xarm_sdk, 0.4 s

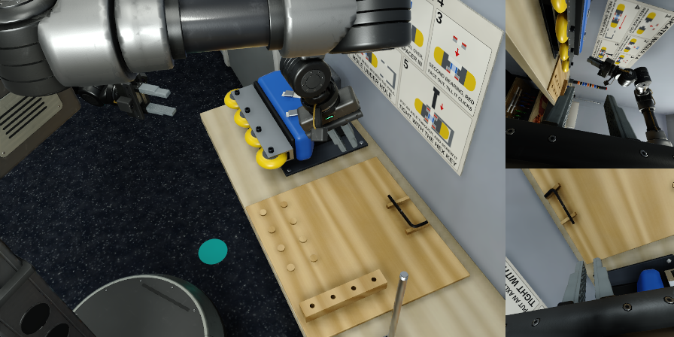R 454 -476 888, 21 -30 -93, -53 77 -37, 13. L 409 -39 882, 13 -99 0, 0 0 100, 46. Camera -185 -747 1605, 52 43 -74, 51 -85 -13
right.set_servo_cartesian([454.0, -476.4, 888.0, -158.4, 0.2, -145.3])
right.set_gripper_position(98)
left.set_servo_cartesian([409.2, -39.0, 882.3, 90.0, 0.0, 7.4])
left.set_gripper_position(354)

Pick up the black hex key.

right.set_servo_cartesian([420.1, -578.4, 813.1, -151.8, 0.2, -131.0])
left.set_servo_cartesian([409.4, -39.2, 882.3, 90.0, 0.0, 7.4])
